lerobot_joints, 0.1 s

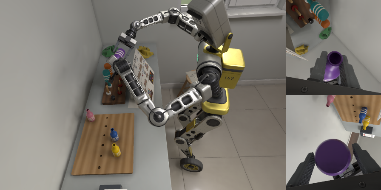R joints 110 26 -105 75 -37 37 103, 582 30 409, 29 81 -51, -87 0 -50, 72. L joints 70 45 -44 95 -94 61 111, 582 139 410, 57 -67 -47, 64 1 77, 24. Torso joints 419. Base. Camera 177 882 1003, 21 -66 -73, -97 -26 -5
{"right_j1.pos": 110.3, "right_j2.pos": 26.1, "right_j3.pos": -105.0, "right_j4.pos": 75.4, "right_j5.pos": -36.6, "right_j6.pos": 37.2, "right_j7.pos": 103.5, "right_grip.pos": 65, "left_j1.pos": 69.9, "left_j2.pos": 44.9, "left_j3.pos": -43.6, "left_j4.pos": 94.9, "left_j5.pos": -94.2, "left_j6.pos": 61.1, "left_j7.pos": 110.6, "left_grip.pos": 22, "t1.pos": 418.5, "forward.pos": 0.0, "left.pos": 0.0, "turn_left.pos": 0.0}

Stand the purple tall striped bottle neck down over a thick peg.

{"right_j1.pos": 110.4, "right_j2.pos": 25.7, "right_j3.pos": -105.1, "right_j4.pos": 75.3, "right_j5.pos": -36.6, "right_j6.pos": 36.9, "right_j7.pos": 103.7, "right_grip.pos": 65, "left_j1.pos": 69.8, "left_j2.pos": 45.0, "left_j3.pos": -43.5, "left_j4.pos": 95.0, "left_j5.pos": -94.1, "left_j6.pos": 60.9, "left_j7.pos": 110.6, "left_grip.pos": 13, "t1.pos": 418.6, "forward.pos": 0.0, "left.pos": 0.0, "turn_left.pos": 0.0}
